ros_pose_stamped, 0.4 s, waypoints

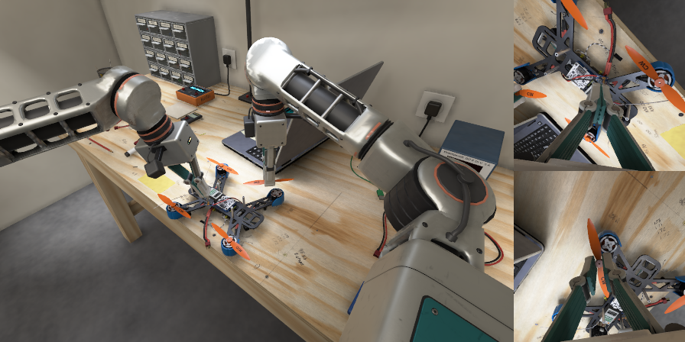R 655 -320 86, 0 0 -100, -100 0 0, 11. L 637 -161 78, 9 -31 -95, 26 93 -28, 0. Camera 168 -259 504, 77 -5 -63, -9 -100 -3
right_pose: {position: {x: 0.6555, y: -0.3196, z: 0.0858}, orientation: {x: 0.708, y: -0.706, z: 0.003, w: 0.000}}
right_gripper: {position: 0.0107}
left_pose: {position: {x: 0.6375, y: -0.1610, z: 0.0776}, orientation: {x: 0.121, y: 0.979, z: -0.150, w: 0.064}}
left_gripper: {position: 0.0000}

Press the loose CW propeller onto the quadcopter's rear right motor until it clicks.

right_pose: {position: {x: 0.6421, y: -0.3338, z: 0.0759}, orientation: {x: 0.709, y: -0.706, z: 0.007, w: 0.009}}
right_gripper: {position: 0.0000}
left_pose: {position: {x: 0.6385, y: -0.1610, z: 0.0666}, orientation: {x: 0.120, y: 0.980, z: -0.145, w: 0.060}}
